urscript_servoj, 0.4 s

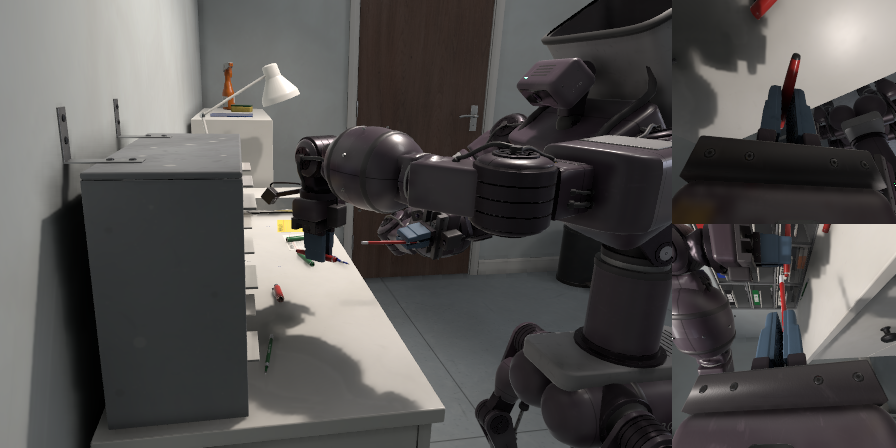R joints 77 28 -63 130 -31 -91 -38, 602 68 111, 96 27 -10, -2 -26 -96, 5. L joints 114 52 -70 88 88 -91 16, 775 90 96, 0 0 -100, -70 -71 0, 10. Torso joints 87. Camera 911 946 392, -18 -95 -27, -98 18 2
servoj([1.3506, 0.4862, -1.1067, 2.2664, -0.5440, -1.5880, -0.6561]) # right
rq_move(243) # right
servoj([1.9932, 0.9144, -1.2292, 1.5293, 1.5409, -1.5856, 0.2808]) # left
rq_move(227) # left
set_torso([0.087])

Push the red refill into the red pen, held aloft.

servoj([1.3743, 0.5294, -1.0543, 2.1948, -0.4769, -1.4919, -0.6258]) # right
rq_move(255) # right
servoj([2.0131, 0.8784, -1.2217, 1.4833, 1.5414, -1.6049, 0.9079]) # left
rq_move(255) # left
